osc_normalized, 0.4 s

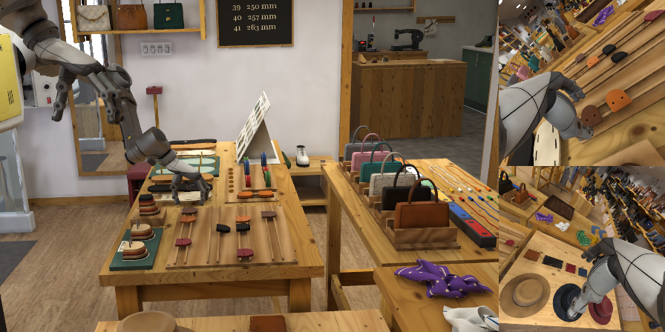R 528 -239 1338, 0 0 -100, 100 0 0, 104, tips 9 -10 133, 25 112 135, 7 113 135, -11 113 131. L 481 406 917, 0 0 -100, -97 -25 0, 64, tips 12 -11 134, 26 -91 136, 7 -92 135, -11 -44 71. Base. Camera 1045 -1108 1521, -22 93 -29, 97 22 -3

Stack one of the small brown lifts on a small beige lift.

[0.000, 0.000, 0.000, 0.000, 0.000, 0.000, -1.00, 0.000, 0.000, 0.000, 0.000, 0.000, 0.000, 0.000, 0.000, 0.000, 0.000, 0.000, 0.000, 0.001, 0.000, -0.034, 0.000, 0.001, -0.007, 0.06, 0.001, -0.045, -0.003, 0.000, 0.025, 0.000, 0.000, 0.031, -0.003, 0.000, 0.000, 0.000, 0.000, 0.000, 0.000]
